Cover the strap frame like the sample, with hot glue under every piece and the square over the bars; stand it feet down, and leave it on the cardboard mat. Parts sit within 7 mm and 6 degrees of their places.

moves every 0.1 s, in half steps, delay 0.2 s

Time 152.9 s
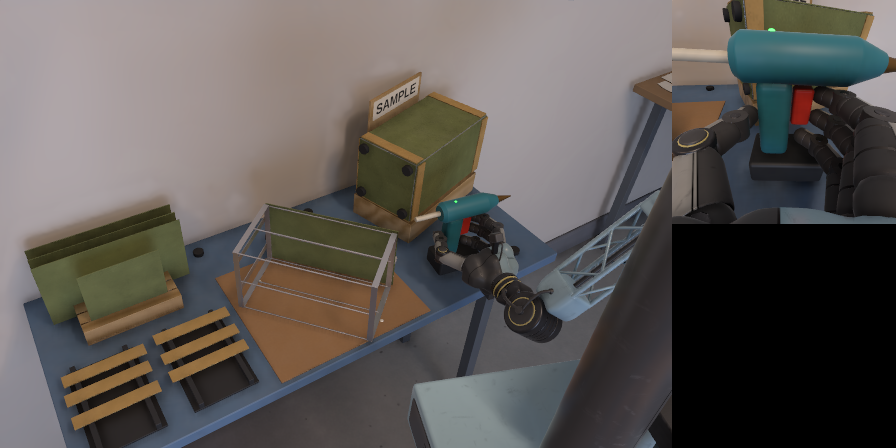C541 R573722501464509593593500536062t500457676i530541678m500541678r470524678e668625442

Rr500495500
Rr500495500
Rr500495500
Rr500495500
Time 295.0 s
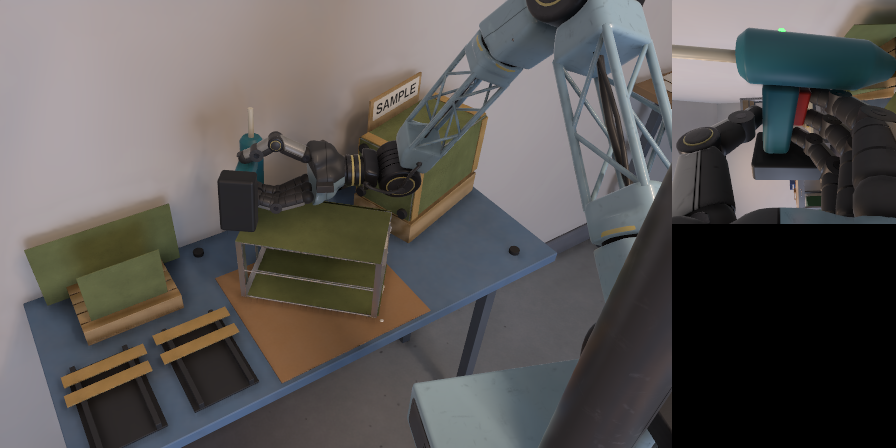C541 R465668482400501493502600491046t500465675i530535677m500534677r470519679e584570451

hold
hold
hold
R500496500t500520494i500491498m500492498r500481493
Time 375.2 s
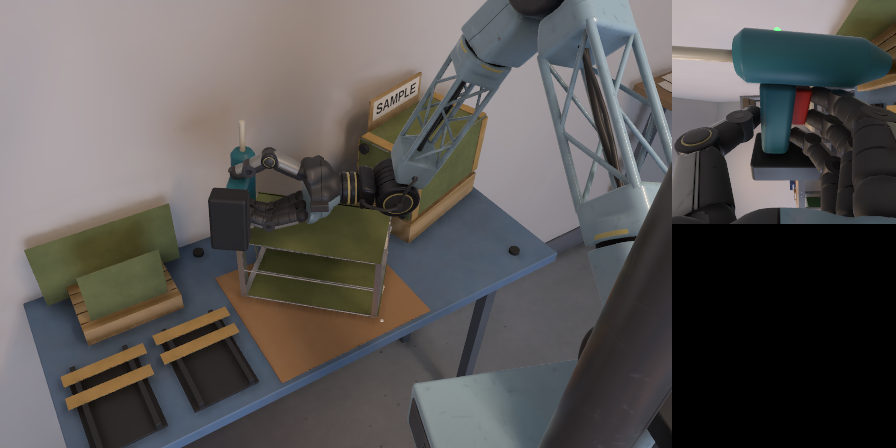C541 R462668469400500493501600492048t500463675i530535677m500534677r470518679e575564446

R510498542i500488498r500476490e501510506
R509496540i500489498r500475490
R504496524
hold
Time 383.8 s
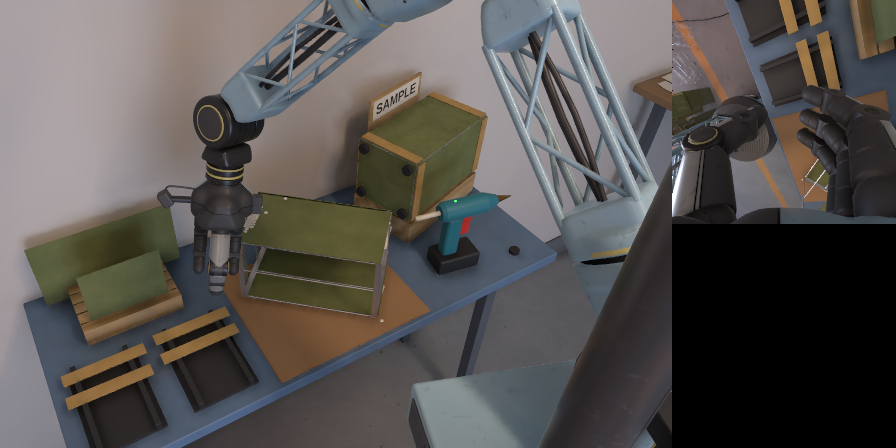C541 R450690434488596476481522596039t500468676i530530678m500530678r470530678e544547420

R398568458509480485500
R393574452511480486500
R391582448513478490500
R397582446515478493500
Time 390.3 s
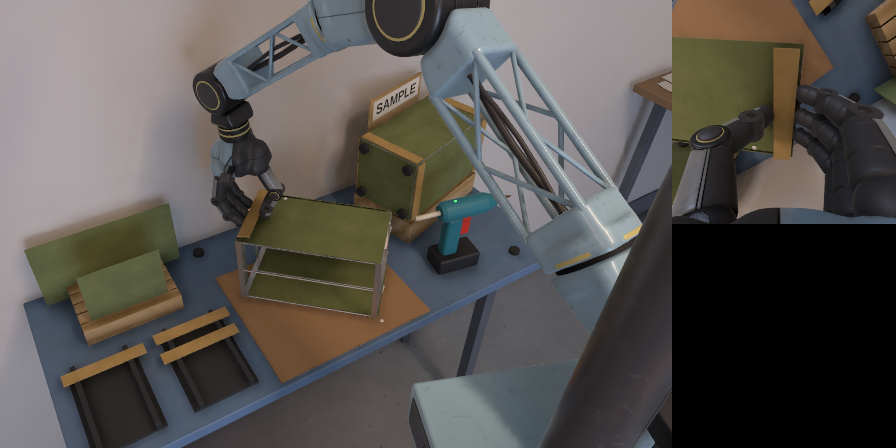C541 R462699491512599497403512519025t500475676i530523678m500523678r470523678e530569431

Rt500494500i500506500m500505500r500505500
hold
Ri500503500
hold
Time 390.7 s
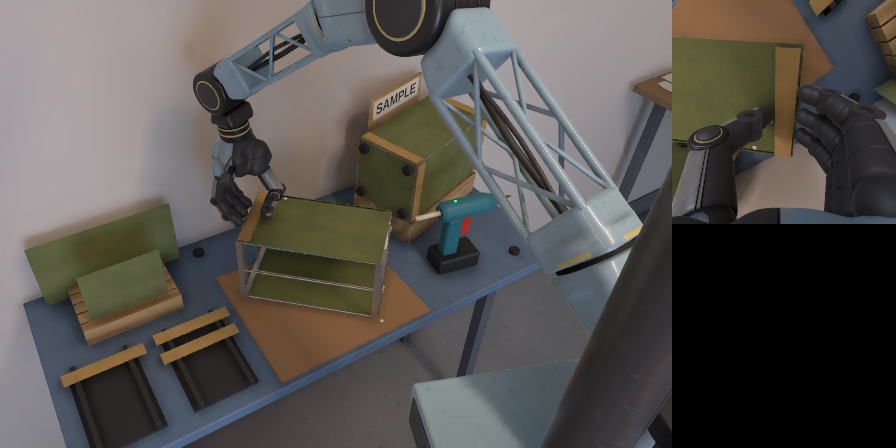C541 R462699491512599498403512519030t500473676i530526678m500526678r470526678e530569431

hold
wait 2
R500478500t500499500i500501500m500501500r500501500
R501456497500504500500
R509440485497526499500t500495500i500504500m500505500r500504500
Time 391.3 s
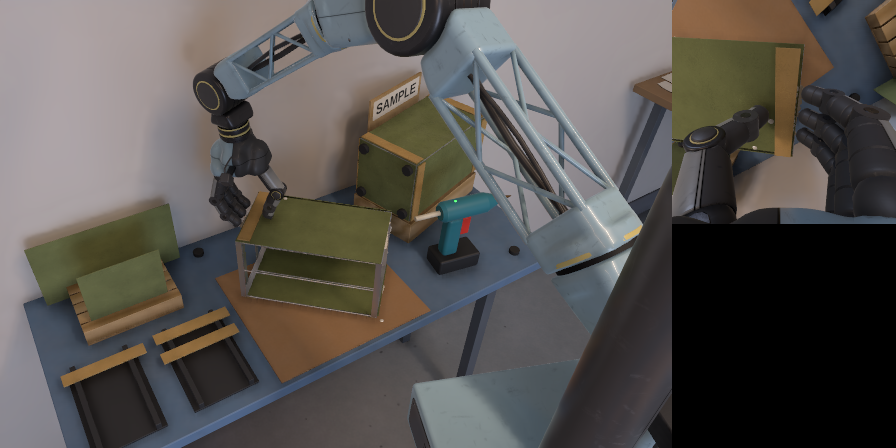C541 R462698491512599497403513519036t500469676i530529678m500528678r470529678e530568430

R519434469494550496500t500492500i500507500m500508500r500507500
R532422455492554501500t500490500i500510500m500510500r500510500
R546414442494550507500t500488500i500512500m500511500r500512500
R561412440494542511500t500490500i500510500m500509500r500510500
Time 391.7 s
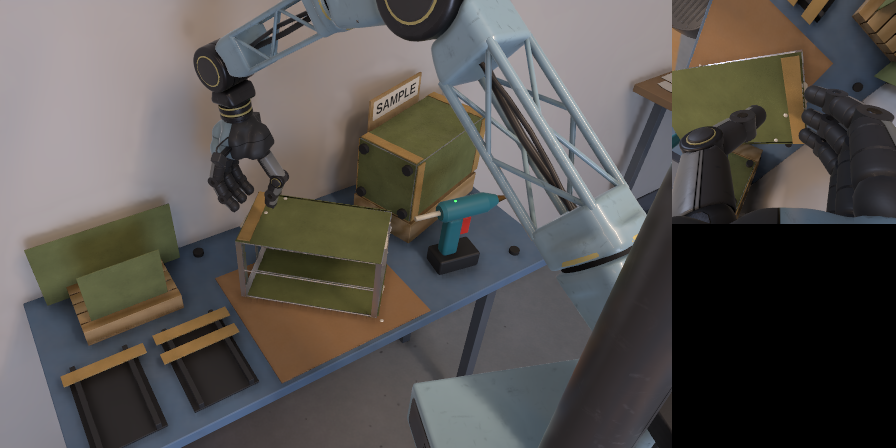C541 R464686486512599492410514541047t500464676i530534679m500534678r470534679e532562427

R565416444495536513500
R569422453497532517500
R575424457496530520500
R583426460494530520500
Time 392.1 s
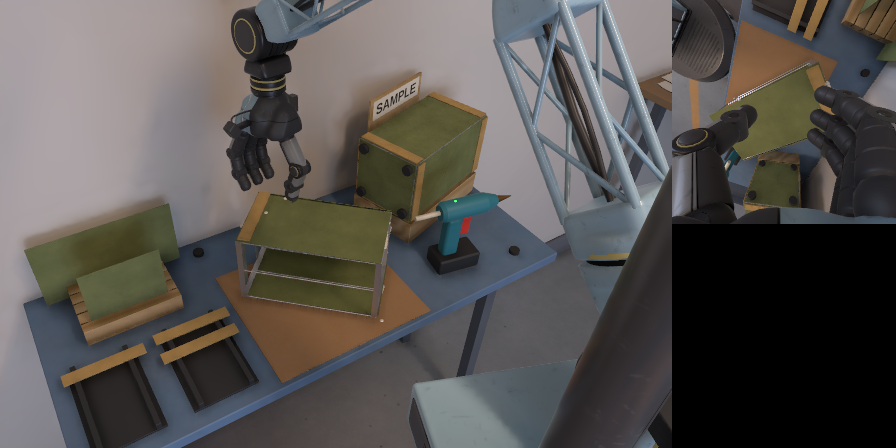C541 R478666473497599488427506568067t500454676i530545679m500544678r470545679e551537412

R590430466495530522500
R596434470495530524500
R603442475496528526500e579448414
R606452483495528528500e570458416
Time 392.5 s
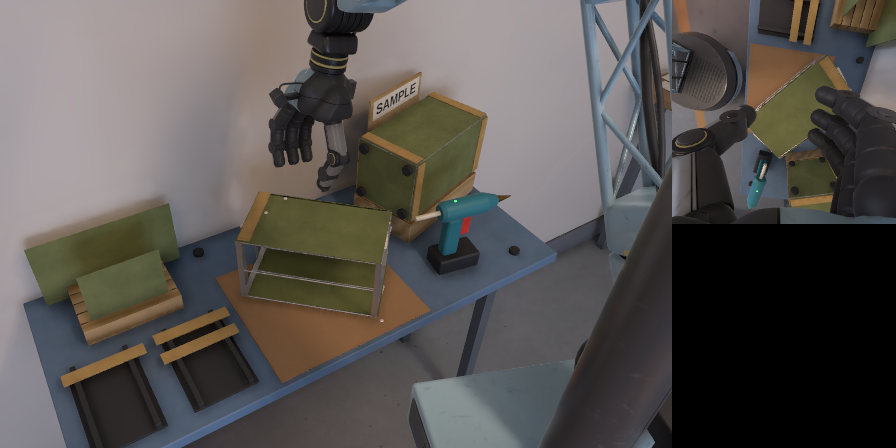C541 R494652466481597488442499581068t500453676i530545679m500544678r470545679e567525400

R607464489495530528500
R612478495493532529500
R613490502494532531500
R615508507494532531500
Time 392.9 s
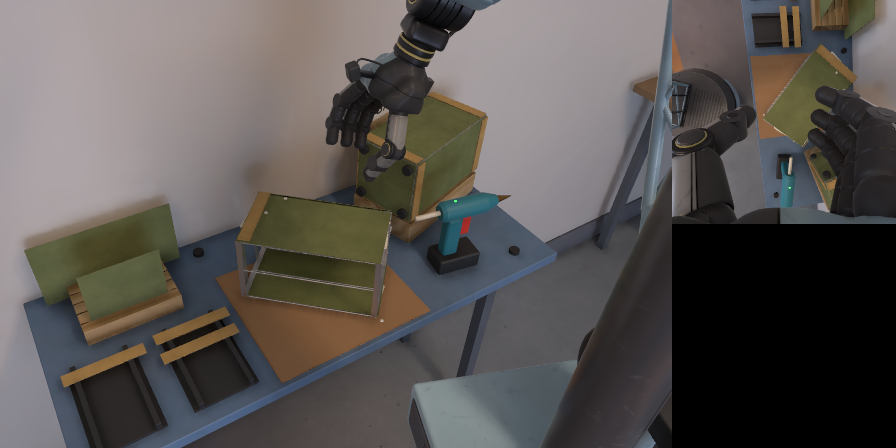C541 R516642463459591493462490592068t500453676i530545679m500544678r470545679e583515382

R619522510495534533500
R619542516496538535500
R616562520496540535500
R604580521497540532500
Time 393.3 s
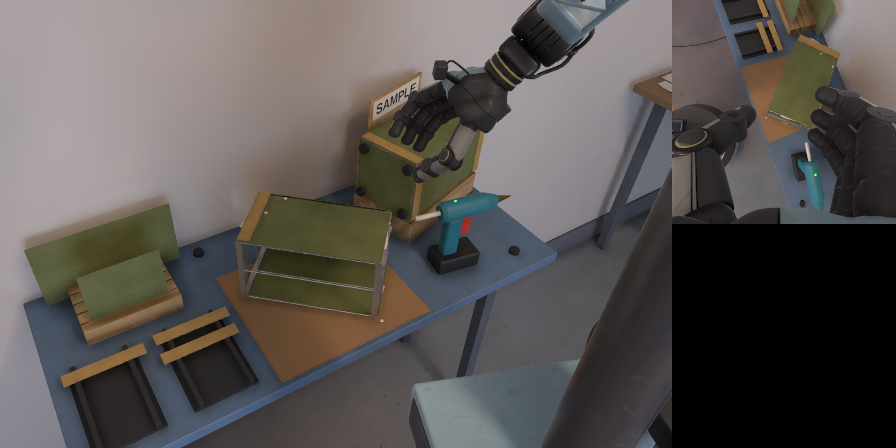C541 R541644465437578503490488599068t500453676i530545679m500544678r470545679e592513376

R589590521497538528500
R574590519500536524500
R560588517501534522500
R550588515502532519500
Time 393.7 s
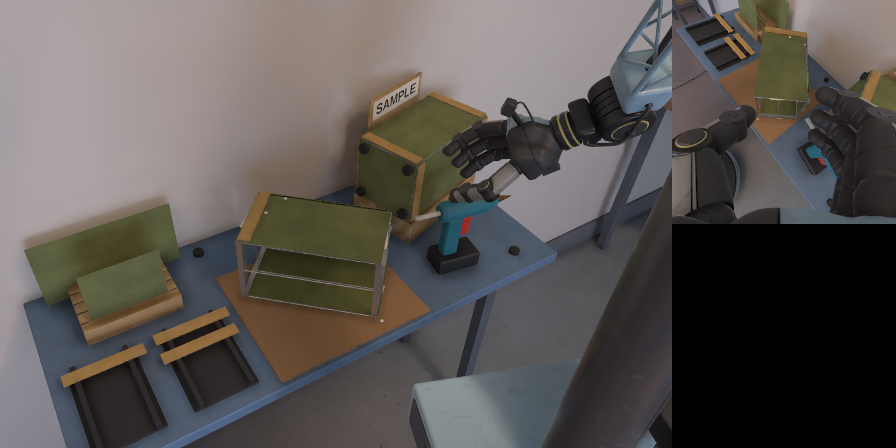C541 R562661470424561522521491597068t500453676i530545679m500544678r470545679e605519391

R541586512503530516500
R533582509505528515500
R528578509505526515500
R522576510505526515500
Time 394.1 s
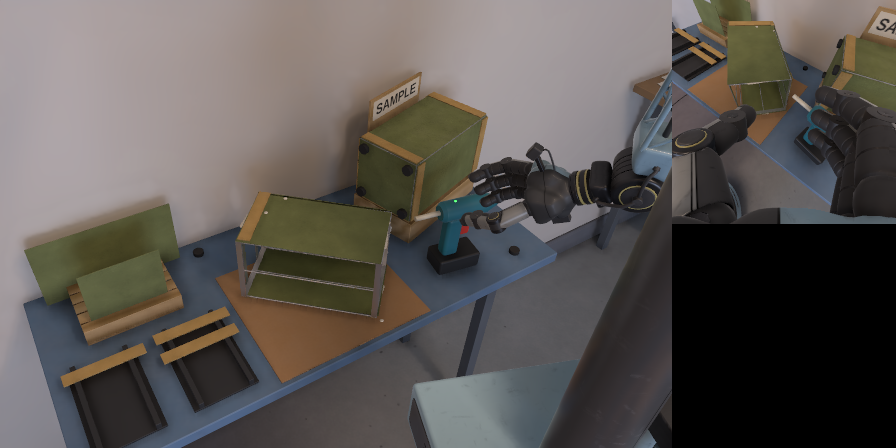C541 R574682474424548543546495588068t500453676i530545679m500544678r470545679e625537414

R518572510506526513500
R516570506508528512500
R514568507508528512500
R510562508508526512500
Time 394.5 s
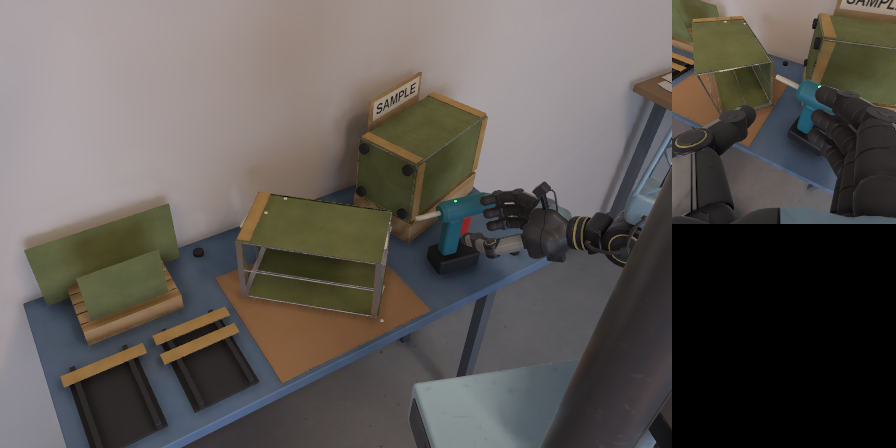C541 R579698476429538559563497577068t500453676i530545679m500544678r470545679e638556429

R505556506509526511500
R502552505511528510500
R502552505511528510500
R501546508512530512500
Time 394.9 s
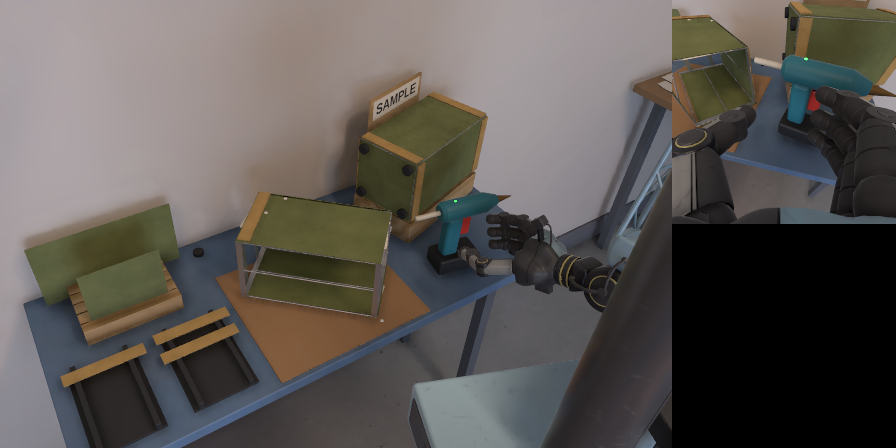C541 R580709478438529573576498565068t500453676i530545679m500544678r470545679e646573438

R497536508517532512500
R493528510518532511500
R493526510518530510500
R496516506512520508500
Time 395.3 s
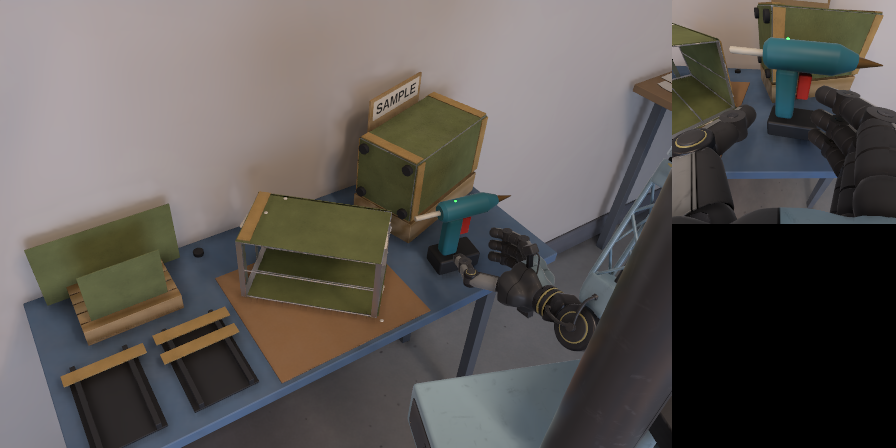C541 R581719480457515589590499544068t500453676i530545679m500544678r470545679e655605448

R498506501
hold
R500500500500500500500
R500500504
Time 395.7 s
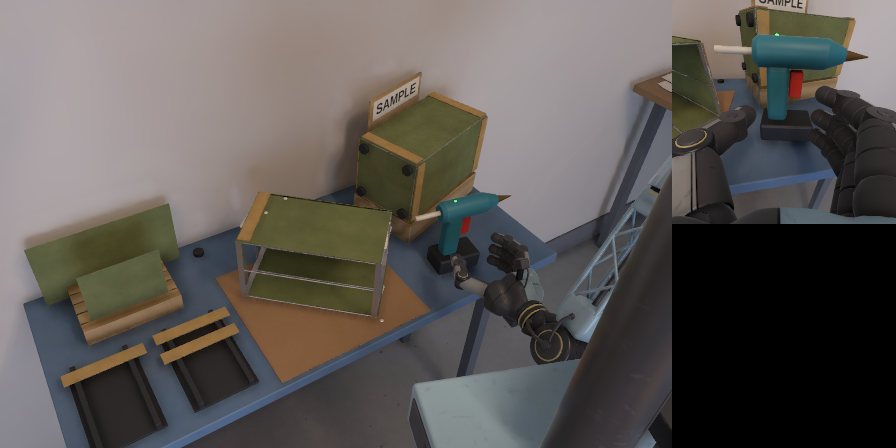C541 R581721481464509593593500536068t500453676i530545679m500544678r470545679e656616449

R490500526
R481504555
R474506569
R476506568
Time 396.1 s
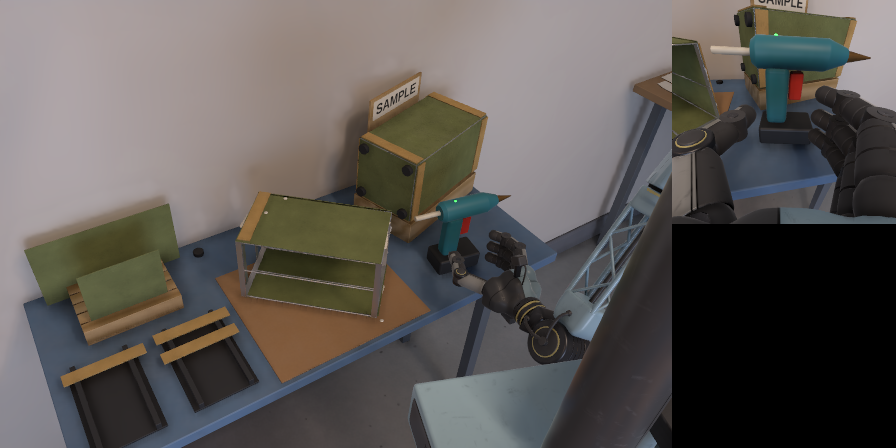C541 R579721487464509593593500536068t500453676i530545679m500544678r470545679e654615450

R479504556
R484504542
R490502526
R496500515e502498499
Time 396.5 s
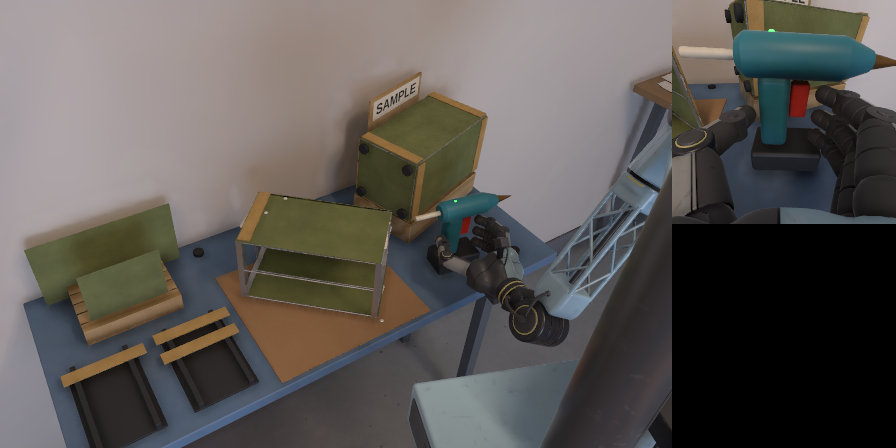C541 R574722499464508593593500536068t500453676i530545679m500544678r470545679e650614453

hold
R498500501
Rt500502500i500498500m500498500r500498500
Rt500505500i500495500m500495500r500495500
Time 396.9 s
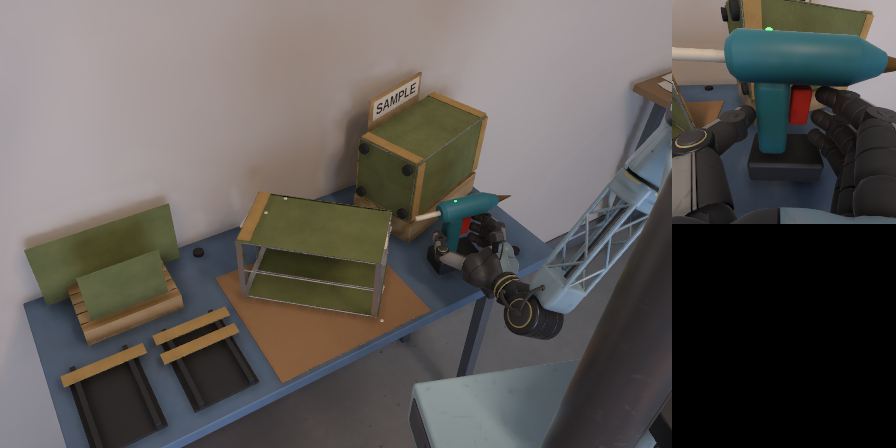C541 R573723502464509593593500536068t500453676i530545679m500544678r470545679e649614453

hold
Rt500505500i500494500m500494500r500495500
Rt500505500i500494500m500494500r500494500
Rt500500499i500494500m500499500r500494500
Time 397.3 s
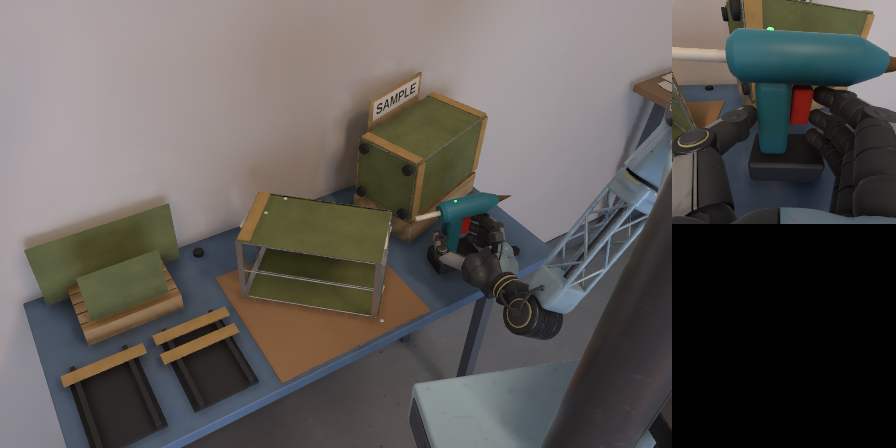C541 R573723502464509593593500536061t500456676i530541679m500541679r470541679e649614453

Ri500500499r500494499
Ri500500499r500494499
Rr500494499
Rr500495500
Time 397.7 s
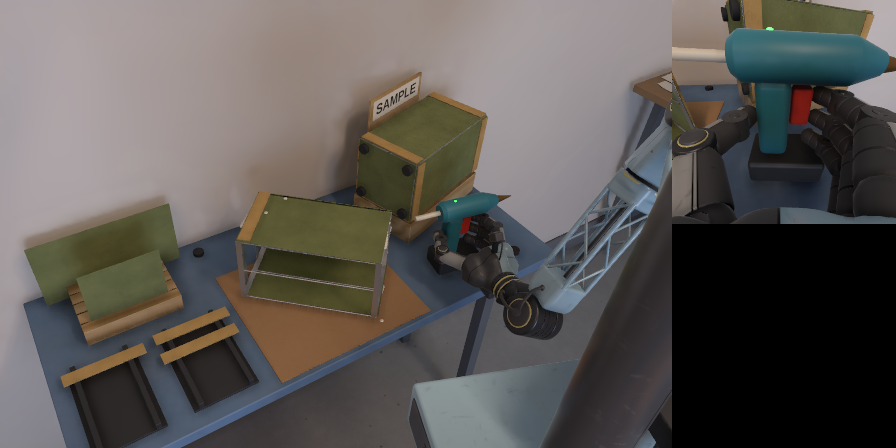C541 R573723502464509593593500536061t500456676i530540678m500540679r470534678e649614453

Rr500496500
Rr500496500
Rr500496500
Rr500496500
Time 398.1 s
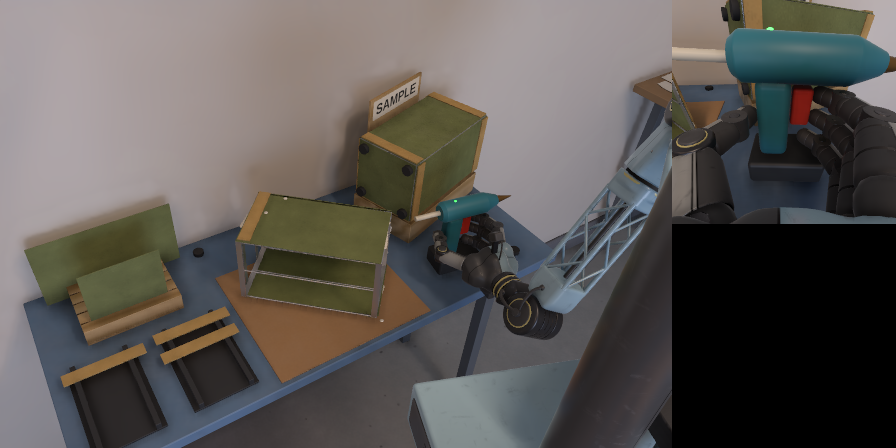C541 R573723502464509593593500536061t500456675i530540678m500540679r470529678e649614453

Rr500496500
Rr500496500
Rr500496500
Rr500496500
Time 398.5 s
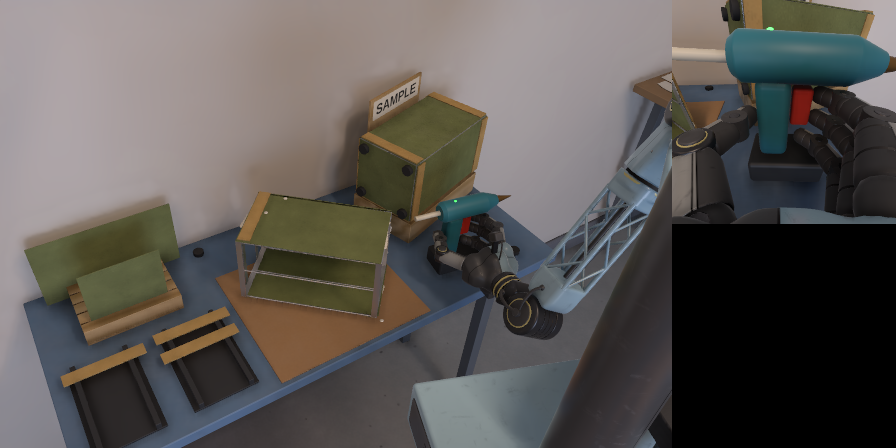C541 R573723502464509593593500536061t500456675i530540678m500540679r470524678e649614453

Rr500496500
Rr500496500
Rr500496500
Rr500496500
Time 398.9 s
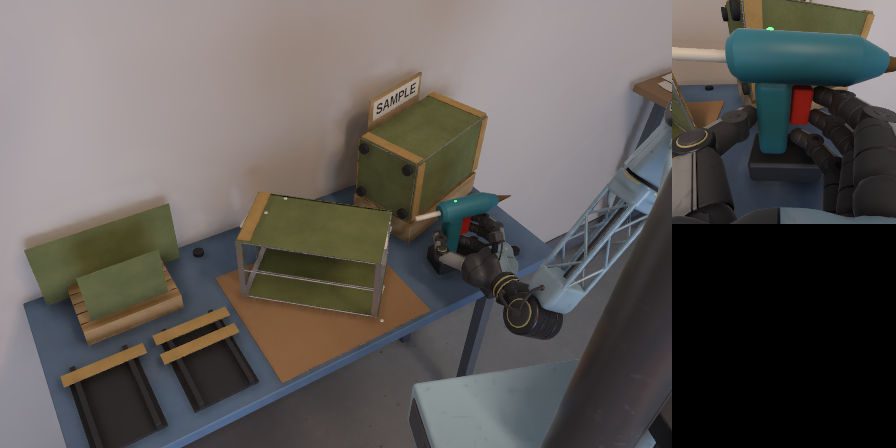C541 R573723502464509593593500536061t500456675i530540678m500540679r470520678e649614453

Rr500496500
Rr500496500
Rm500499499r500501500
Rt500504500i500498500m500497499r500499500
Rt500508499i500496499m500495499r500497499
Rt500510499i500495499m500494499r500495498
Ri500495499
Rt500510498i500494499m500493499r500495498
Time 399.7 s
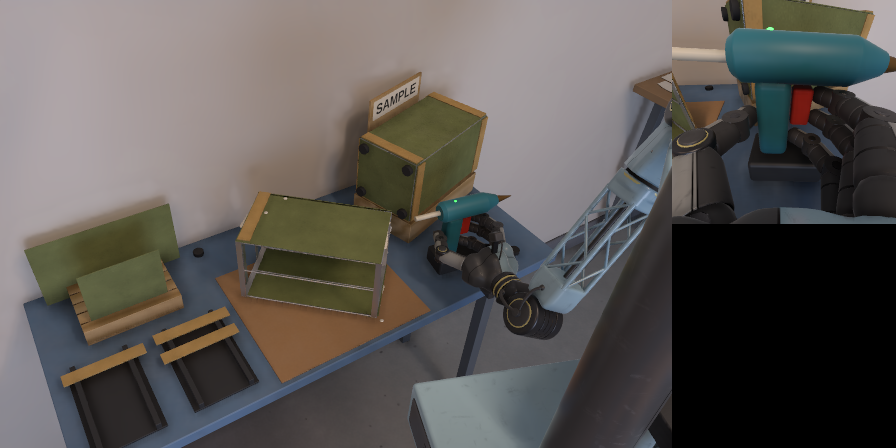C541 R573723502464509593593500536059t500457675i530539678m500539678r470516678e649614453

Rr500494498
hold
Rm500495499
R502498499
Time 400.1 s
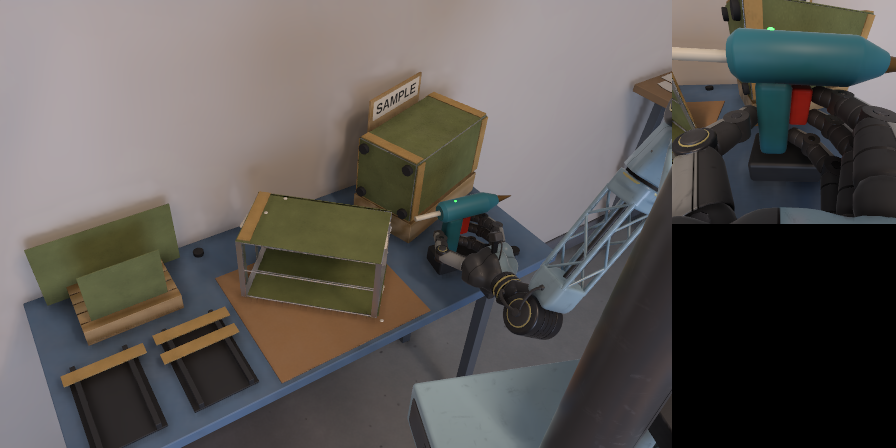C541 R573723502464509593593500536056t500458675i530537678m500537678r470515678e649614453

R502486499
R501470497501498502500
R509458485503482507500e501452487
R518456468505464515500e516444477
R530464449498454521500e535450465
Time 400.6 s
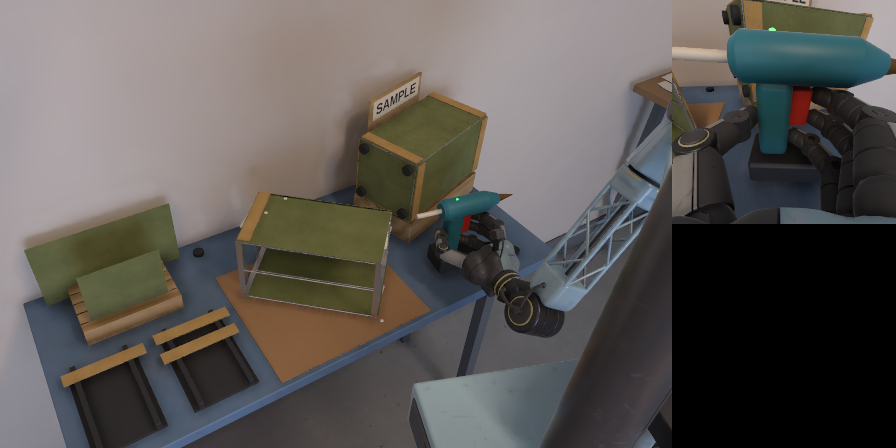C541 R573719501462508592593501538055t500459675i530537678m500537678r470515678e649608451

R537476435490450522500e543452459
R540484427482448519500e531450462
R538482428472448517500e514442467
R533478432465450516500e497436475
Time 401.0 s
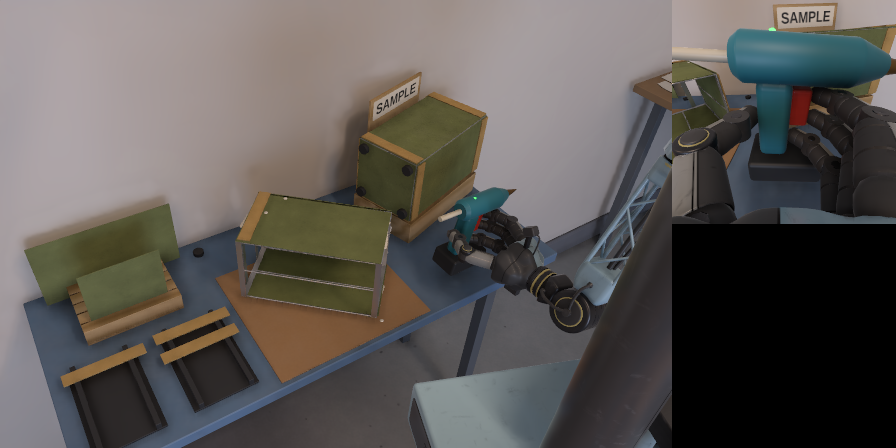C541 R579713489434504575574516565055t500459675i530537678m500537678r470515678e656597444

R524472441460454514500e479436483
R512466453457456511500e461434491
R499456463453458508500e446434498
R483448472450462507500e435436501
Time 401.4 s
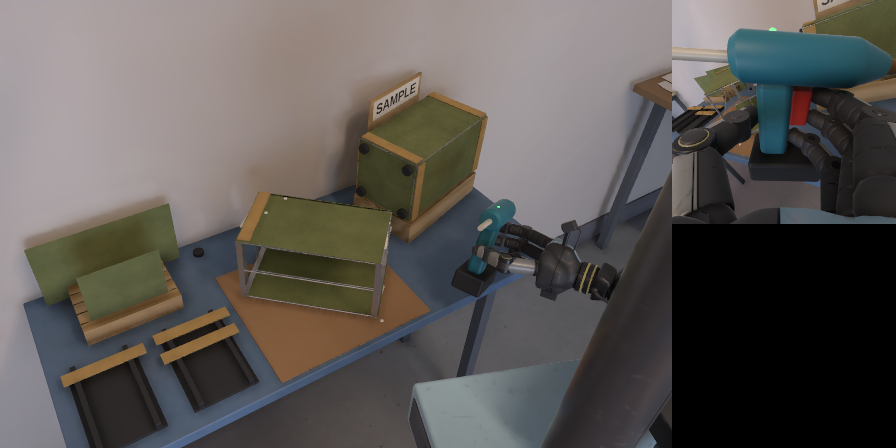C541 R585708475412511546546542578055t500459675i530537678m500537678r470515678e653583440

R468440482448464506500e425438503
R450432485448466506500e418440504
R432422491447468504500t500508499r500492497
R415418492447472504500
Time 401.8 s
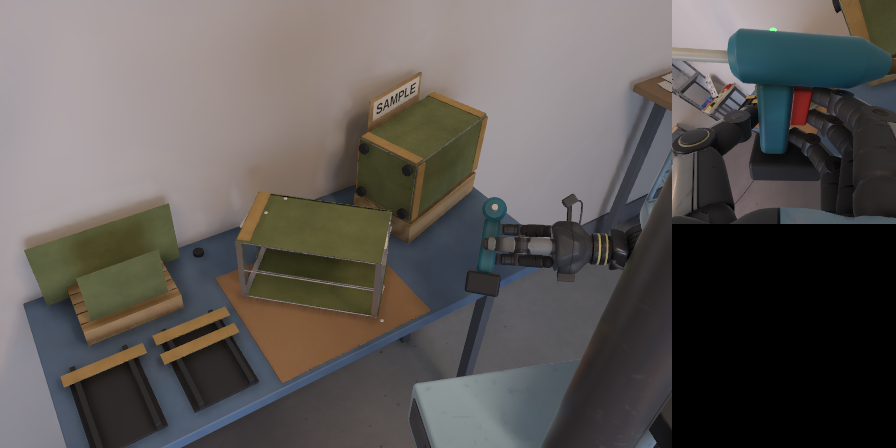C541 R581699469403517518525568569055t500459675i530537678m500537678r470516678e642573440

R403418493447474504500
R396422492449478503500
R392426489453482504500
R392434485458484504500e429476497
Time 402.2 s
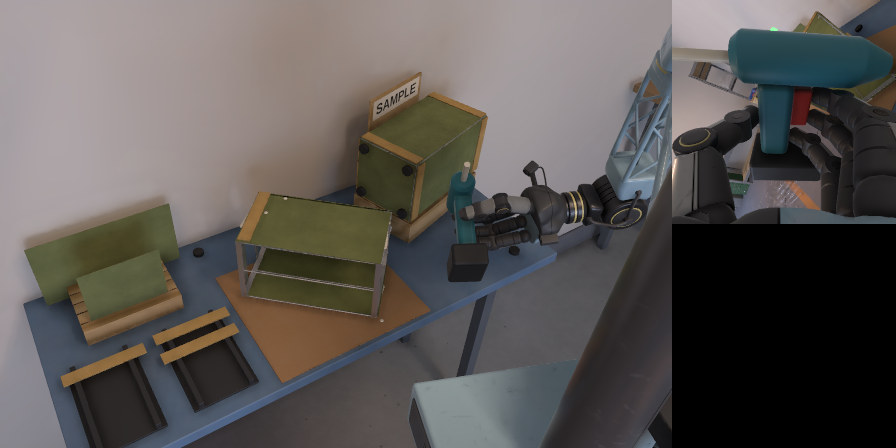C541 R564682466402516491511591541054t500460675i530538678m500537678r470516678e624560440

R399446484462486504500e435486501
R414464484465490505500
R433482484466494507500
R456494489473498508500
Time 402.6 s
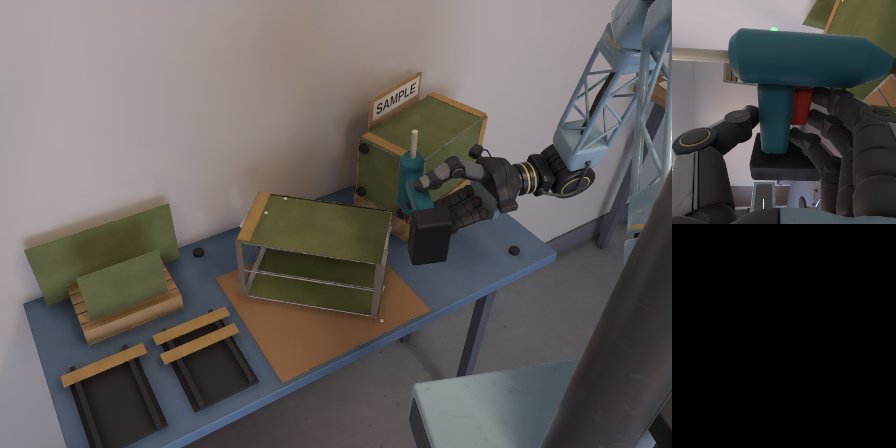C541 R539667463404508473506600507054t500460675i530538678m500537678r470517678e606554439

R480498496486500504500
hold
Rr500490497
hold
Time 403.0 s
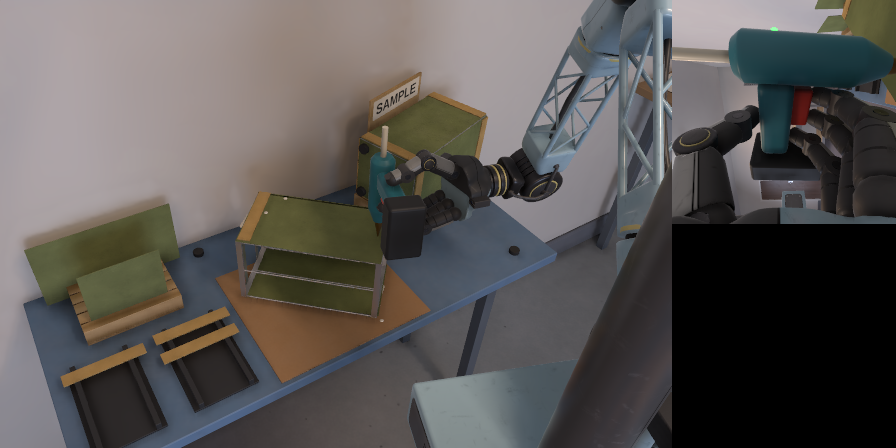C541 R530666461404500470503600492054t500460675i530538678m500537678r470517678e603557442

R500504500t500513497i500492499m500492499r500487495
R500512500t500522494i500487498m500487498r500482493
R501516508t500524493i500486497m500486497r500481492
R504510524t500525493i500485497m500485497r500478491
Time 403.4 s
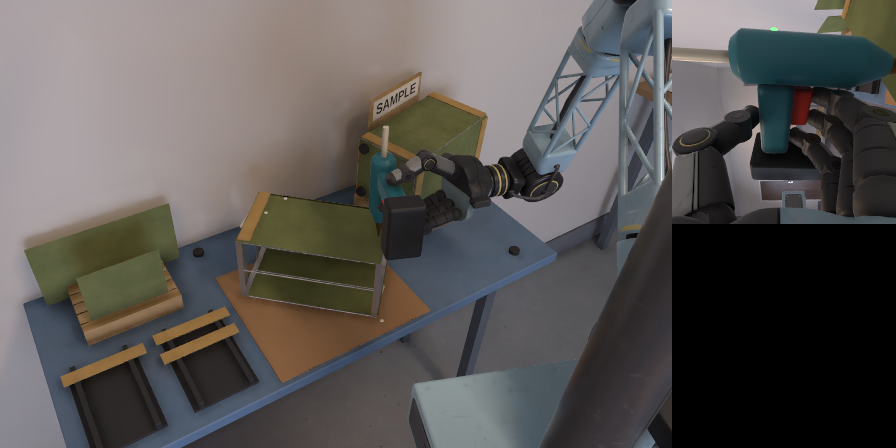C541 R531667461404500471503600492053t500461675i530537678m500537678r470517678e604558442

R506500537i500487497m500488497
R507496541i500489498m500489498r500476490
R508498542
R508498542
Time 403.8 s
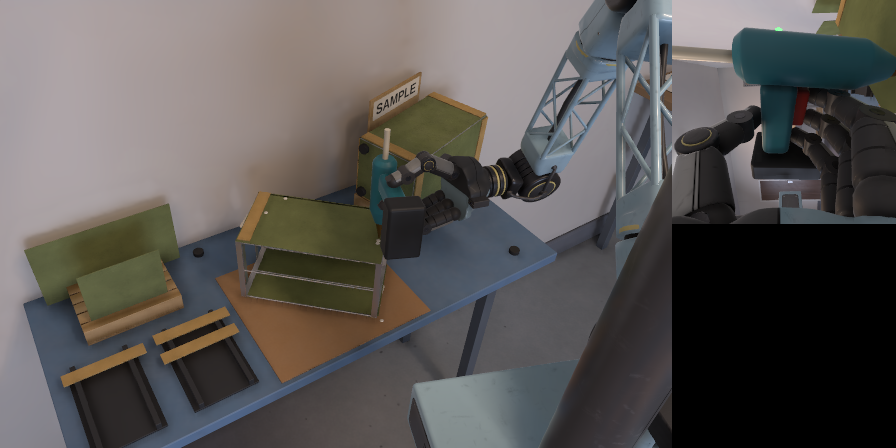C541 R531669465404500471503600492046t500463675i530533677m500532678r470518679e604561444

R506498532
R502498514
hold
R502496499
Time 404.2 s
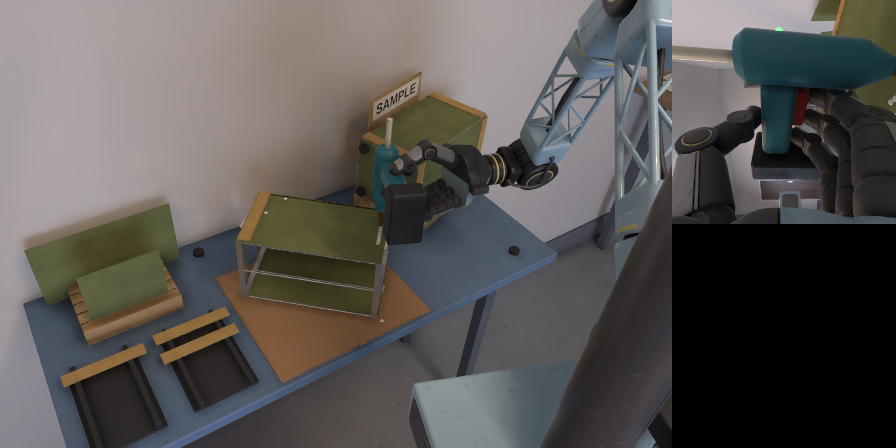C541 R533669474405500470503600492046t500463675i530533677m500532678r470518679e605564446

hold
hold
R499496498
R499492498t500518496i500492499m500493499r500481493
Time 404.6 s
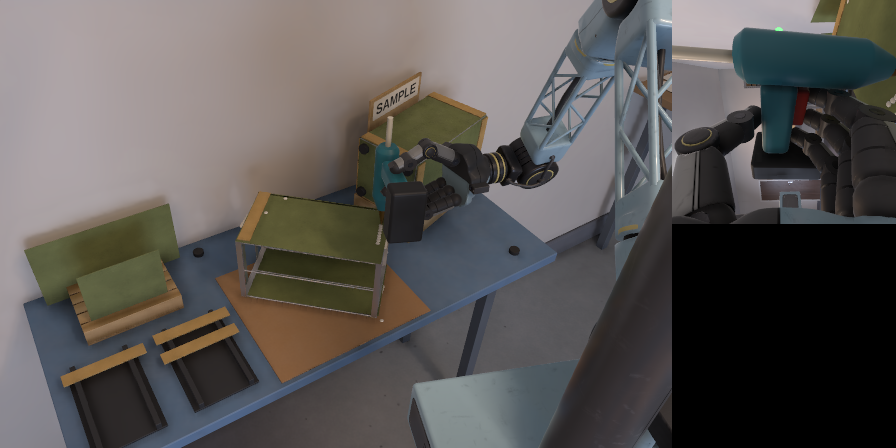C541 R533669474404500471503600492046t500463675i530533677m500532678r470518679e605563446

R500480500t500515497i500494499m500495499r500483493
R504470500502502499500t500512498i500495500m500496499r500484494
R531480497518508492500t500511498i500495499r500485494e503458468
R561502494535514486500t500510498i500495499m500495499e514450458
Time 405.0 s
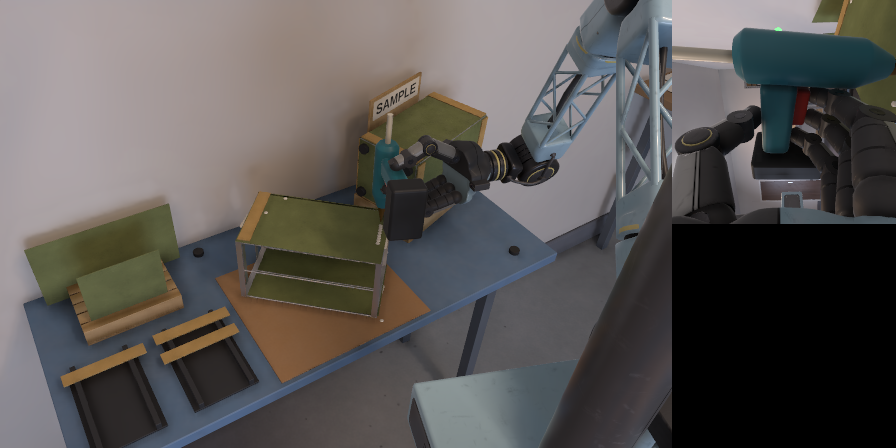C541 R533665474404501471503600493049t500463675i530535678m500535679r470518679e605560444

R581532505545516484500t500509498e527468468
R589560521551518481500r500486495
R593584541555520482500t500508499i500494499m500494499
R592594548560522482500m500495499r500485494
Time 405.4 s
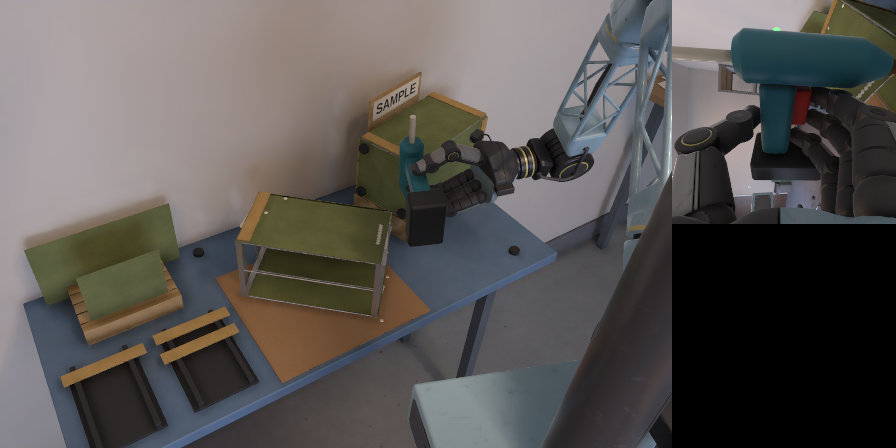C541 R547670476403516484513597519051t500462675i530536678m500536679r470517679e608554438

R582596551560526482500
R568590548556530483500t500509498i500495499e552542518
R553578544553532485500r500487495e545542517
R542570540550532484500
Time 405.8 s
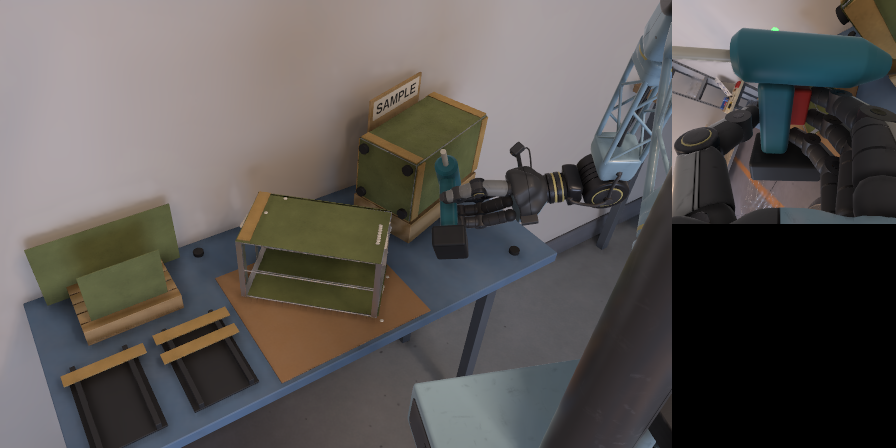C541 R567693488406530516533575557053t500460676i530537679m500536679r470516678e623562441

R534560535547534483500
R522548530545538484500
R513540525544540485500
R505532520541542484500e512554526
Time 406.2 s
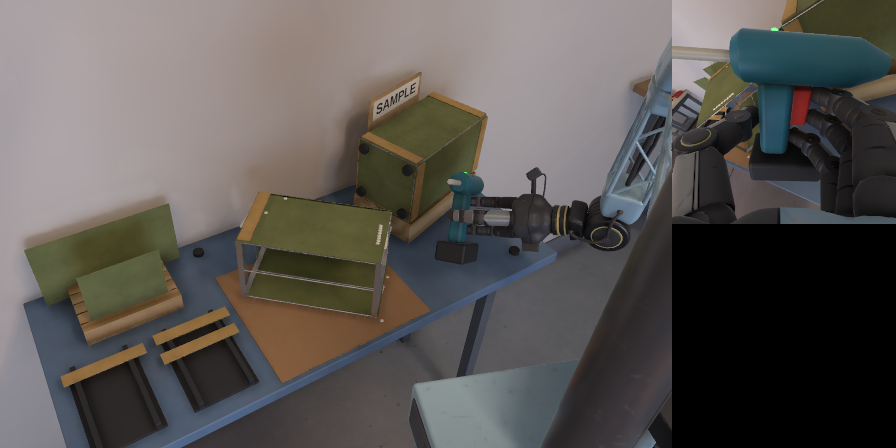C541 R574705496415529545553550568053t500460676i530537678m500536679r470516678e630570444

R498522514538544483500e494556531
R489516509537544481500
R484514503537548479500
R479516496534550478500
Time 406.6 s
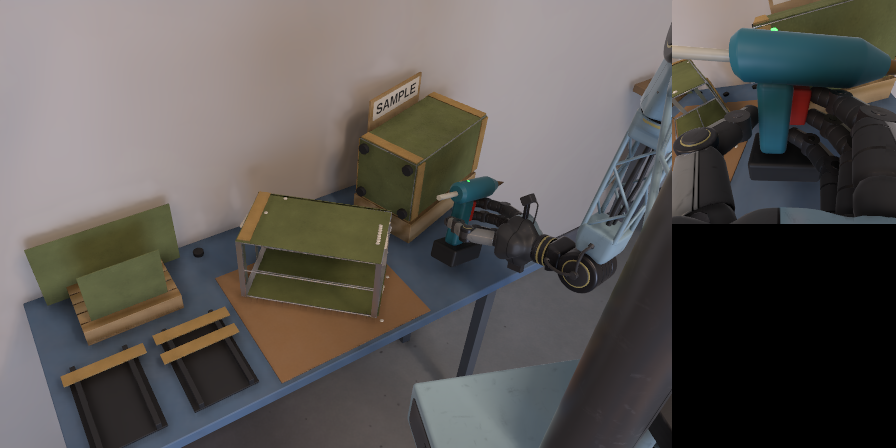C541 R576712501437520575578522559054t500459676i530537678m500536679r470515678e633581449

R482524495526536484500
R489534496512516492500
R497534499
R499528498501502502500t500510498i500495499m500496499r500491496
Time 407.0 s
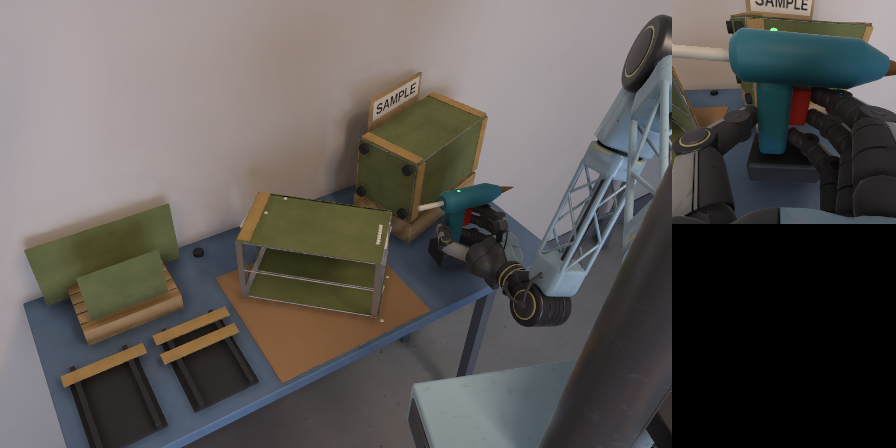C541 R573718501464510593593499536054t500459676i530537678m500536679r470514678e627601459

R499518498t500504500i500498500m500498500r500496499
R500508500t500499500i500501500m500501500r500501500
hold
R500502500i500501500r500501500
